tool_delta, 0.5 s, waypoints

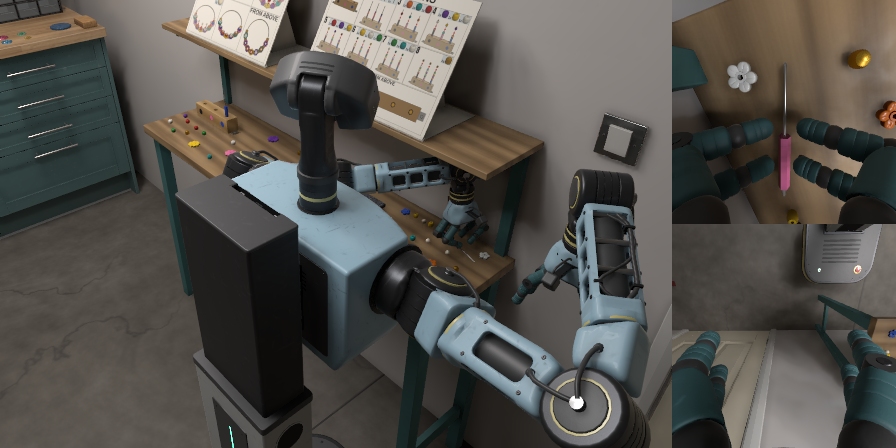R 357 635 648, 0 100 0, -68 0 74, 112, tips 19 -66 131, 19 66 131, -19 66 131, -19 -66 131. L 323 892 1153, 10 99 -7, -90 6 -43, 17, tips 19 17 108, 19 -16 108, -19 -16 108, -19 16 108. Base. Camera 1706, 0 58 81, 100 -1 0

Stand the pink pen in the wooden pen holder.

R500500500500500500500m500500500r500500500 L498501516494501499503t500501501i500498501m500498501r500502501
